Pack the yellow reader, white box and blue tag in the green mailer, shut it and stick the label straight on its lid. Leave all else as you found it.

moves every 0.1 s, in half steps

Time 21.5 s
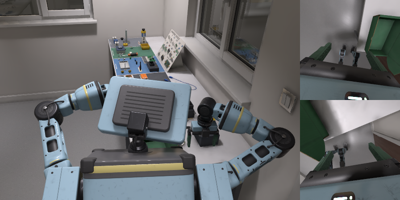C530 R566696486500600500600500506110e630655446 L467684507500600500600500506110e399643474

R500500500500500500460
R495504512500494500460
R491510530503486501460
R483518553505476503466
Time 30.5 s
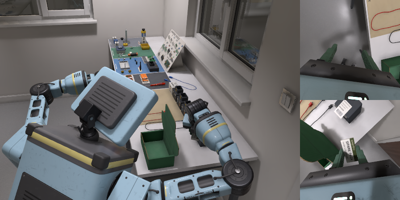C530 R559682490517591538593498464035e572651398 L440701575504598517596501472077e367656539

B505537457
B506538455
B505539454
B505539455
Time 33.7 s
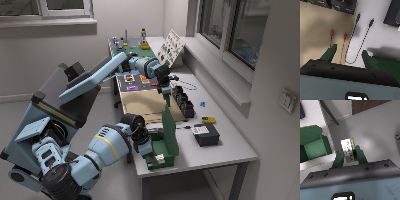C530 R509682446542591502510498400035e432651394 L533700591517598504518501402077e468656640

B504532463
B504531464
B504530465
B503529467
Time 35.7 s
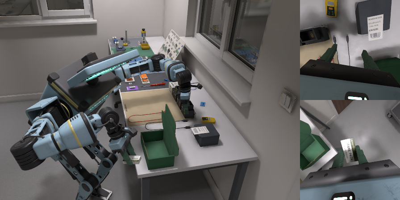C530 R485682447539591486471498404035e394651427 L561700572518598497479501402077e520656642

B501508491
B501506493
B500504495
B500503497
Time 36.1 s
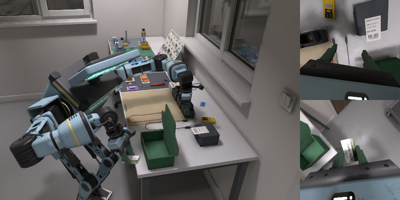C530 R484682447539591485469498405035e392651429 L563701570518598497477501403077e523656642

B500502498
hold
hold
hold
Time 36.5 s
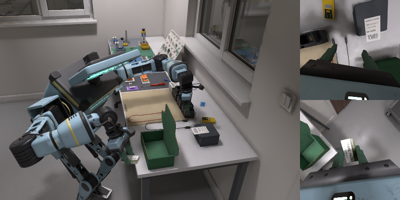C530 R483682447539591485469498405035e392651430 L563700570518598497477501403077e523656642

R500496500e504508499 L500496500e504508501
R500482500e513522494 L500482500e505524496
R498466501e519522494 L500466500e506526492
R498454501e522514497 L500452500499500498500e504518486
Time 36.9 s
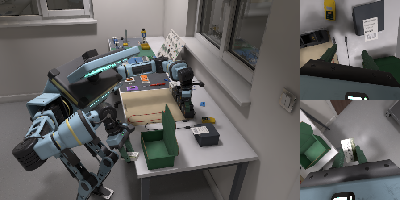C530 R483676448539591485469498405035e395654429 L563695570518598497477501403077e524659641

R500448500499500498500e525508501 L500448500e501510483
R502446499e526502504 L500446500e500504479
R499454498e525500507 L500454500e499504477
R499466498501500502500e521502508 L502468499e497506478
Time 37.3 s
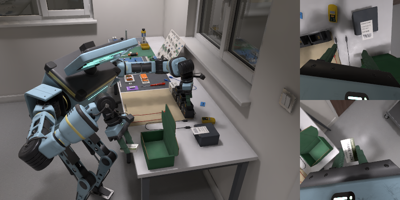C530 R483666447540590485469498405035e400655430 L563685570518598497477501403077e524661637

R501484497e521510506 L502484499501500502500e496514480
Re516518505 L499498498e498518486
L500504500e500516492
hold
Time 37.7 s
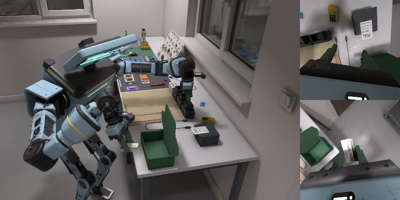C530 R483665447539591485469498405035e403658431 L563683570517598497477501403077e524664634

hold
hold
L513514508e499494511
L531528520499498498500e498488526
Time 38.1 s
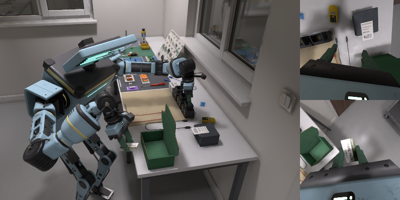C530 R483664447539591485469498405035e403657431 L565685571518598497477501403077e524663634

L549544531499496496500e496486535
L562556539499494496500e494502529
L572564545498492494500e493516523
L577570547496490493500e493522519
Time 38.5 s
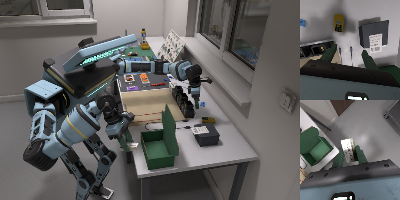C530 R483664447539591485469498405035e403657431 L579698580521598497482501402077e523664640

L575566546495490491500e494524514
L567560542497490490500e495528506
L551544535498492492500
L539532530498494494500
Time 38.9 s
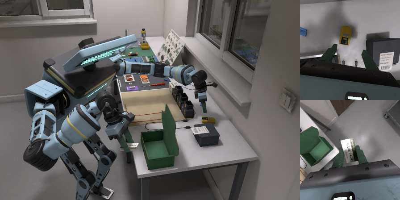C530 R483664447539591485469498405035e403657431 L592709589526596496488499401077e522669642

L529528525500494494500
L523532520503494495500
L514536510501496497500
L505536503
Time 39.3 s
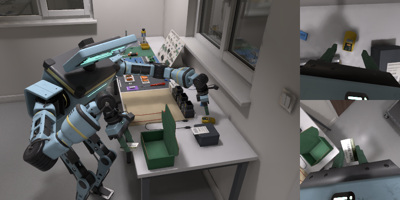C530 R483664447539591485469498405035e403657431 L596717592529596498492500400077e521671642

L500524500
hold
hold
hold
L506524500
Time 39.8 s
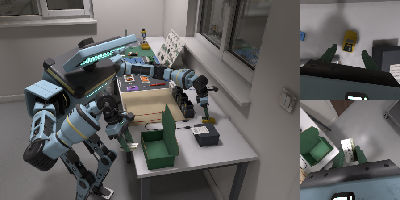C530 R483664447539591485469498405035e403657431 L596719592529596498492500400077e521673642

L515548502500502500500
L520560502
L518554503
L513544500
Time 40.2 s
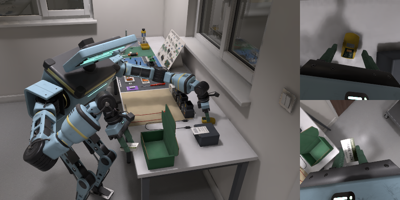C530 R483664447539591485469498405035e403657431 L600730593529596498491500400077e521677638

L510532499
L506520498
L504510499
L502504499
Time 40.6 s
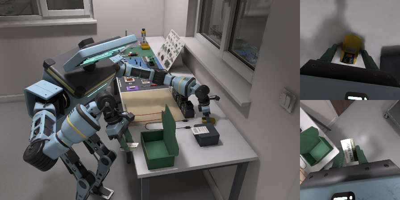C530 R483664447539591485469498405035e403657431 L601735593529596498491500400077e521679635

hold
L500500500500500500466
hold
hold
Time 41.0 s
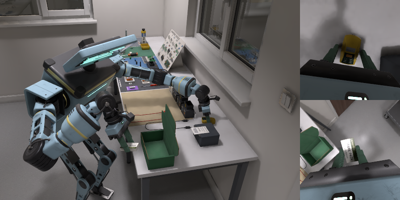C530 R483664447539591485469498405035e403657431 L601735593529596498491500400060e521679635

hold
hold
hold
L500500500500500500492
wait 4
L500478500
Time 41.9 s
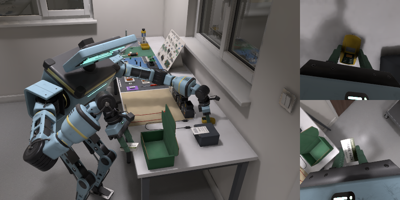C530 R483664447539591485469498405035e403657431 L601735592529596498491500400050e521679635

L499456498
L501438489499502503500
L499432477499502509500e511462476
L496418459498502513500e515450455
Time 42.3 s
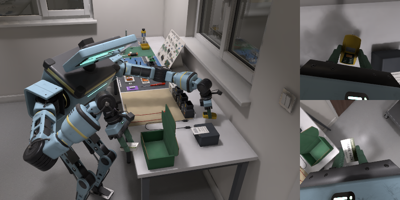C530 R483664447539591485469498405035e403657431 L601721589525597496490499401050e522673634

L489406445497504518500e517442434
L481400439496506522500
L470400438497506524500
L458406440497508524500
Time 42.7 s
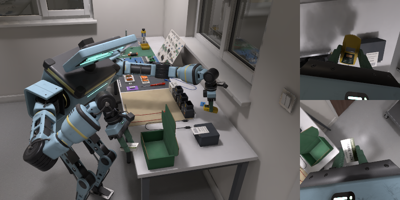C530 R483664447539591485469498405035e403657431 L596700576509599493486494401050e525660618

L446408441496508526500
L429416447496508526500
L414428453497506524500
L403444465498506520500e506504532
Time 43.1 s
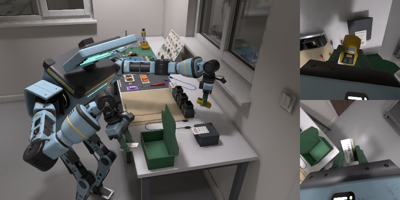C530 R483664447539591485469498405035e403657431 L582684565492599490483489402050e524651609

L397456473497506518500e506504553
L390472482497506518500e505500563
L383482486498504515500e502494568
L377490490497504511500e500478573
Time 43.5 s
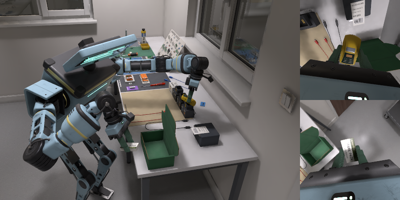C530 R483664447539591485469498405035e403657431 L559677560481598489480485403050e525651622

L372496492499502511500e495472571
L370504492e495486552
L372510492e497504537
L373514489501498502500e498510526
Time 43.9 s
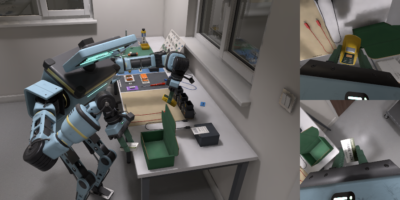C530 R483664447539591485469498405035e403657431 L532676558477597489479484403050e524647634

L374520487502496499500e499508511
L380522479502494493500e501498496
L384528469503490489500
L400532456505486484500
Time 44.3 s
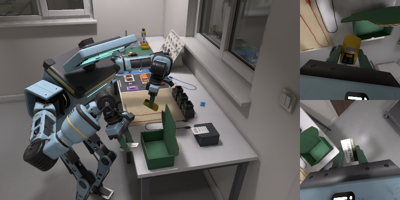C530 R483664447539591485469498405035e403658431 L504682552485598491484488402050e524647632

L423534440506482479500
L459534421507480475500
L492532406508478472500
L519532400508476472500
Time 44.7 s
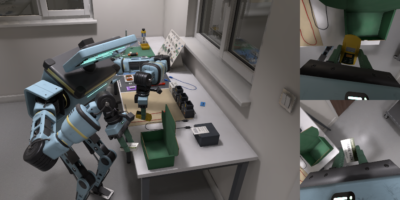C530 R483664447539591485469498405035e403657431 L497689534505600497499497400050e523644610

L539534398506476473500
L554536404504478474500e468492403
L561540408505480475500
L559548419504484480500
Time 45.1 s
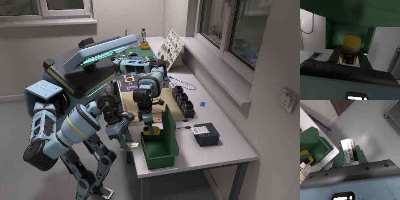C530 R483664447539591485469498405035e403657431 L509697513523597504515501401050e516643588

L551560436502488485500
L536562460499492490500
L517556482
L507538496
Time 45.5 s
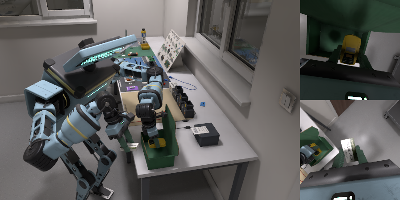C530 R483664447539591485469498405035e403657431 L515709506529596506520500402050e512650578

L503516501500500500500
hold
hold
L504524499e498508494
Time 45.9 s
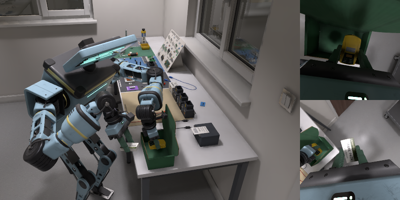C530 R483664447539591485469498405035e403657431 L515711506529596506520500402050e512651578

L508550498500498500500e496518495
L506570500
L502578499500498500500
L500576500
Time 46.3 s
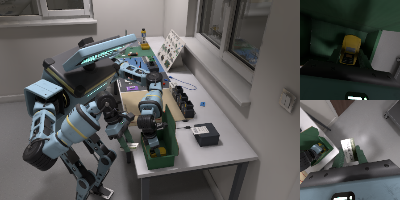C530 R483664447539591485469498405035e403657431 L516724506529596507521501402050e511658577

L500556500
L500538500
L500524500
L500510500
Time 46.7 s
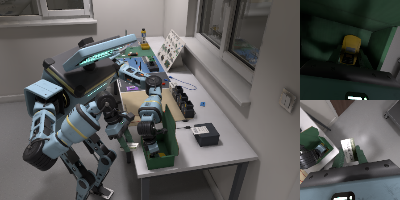C530 R483664447539591485469498405035e403657431 L516734506529595507521501402050e510664576

hold
L500500500
hold
L500500500500500500511
hold
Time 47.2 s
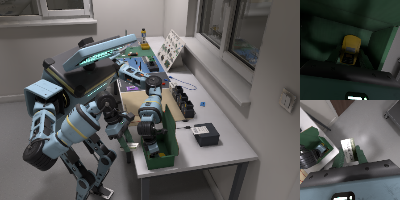C530 R483664447539591485469498405035e403657431 L516734506529595507521500402060e510664576

hold
hold
L500496500
L500476500
R501502504 L500452500e508468504
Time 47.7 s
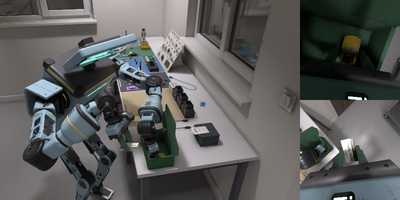C530 R483664447539591485469498405035e403657431 L516732506529596507521500402061e510663576

R507510521501498502500e507498502 L500428500e508454506
R512522540501494504500e511490503 L501416502500500500519e507452508
R520534563501490504500e525498507 L500422508500502500500e509458514
R526550584502486506500e544514514 L498440520501504502500e513468521
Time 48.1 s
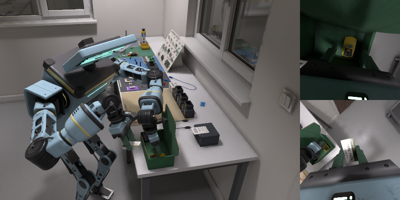C530 R486669455538592487473498404035e406657432 L516716506529596506521500402080e512653578

R530554597502482508500 L496444541501510502500e524468543
R532556603500480508500 L494442563499518504500e533464567
R533558605500480508500 L496440583499522504500e536462589
R533556605502482508500 L498434595499524504500e536460602
